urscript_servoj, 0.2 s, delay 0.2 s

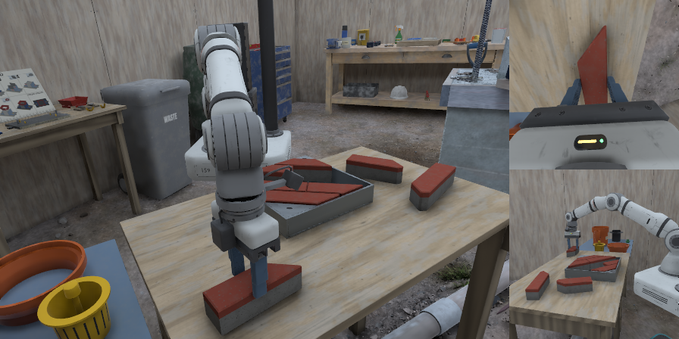R joints -18 58 53 0 70 -117, 745 216 58, 0 0 -100, 72 70 -1, 50. Torso joints 423. Base. Camera 1146 319 416, -90 -18 -39, -17 98 -7
servoj([-0.3064, 1.0068, 0.9174, -0.0023, 1.2210, -2.0347])
rq_move(139)
set_torso([0.423])
set_base([0.000, 0.000, 0.0000])

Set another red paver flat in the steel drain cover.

servoj([-0.3117, 0.9334, 0.8804, -0.0018, 1.3312, -2.0168])
rq_move(167)
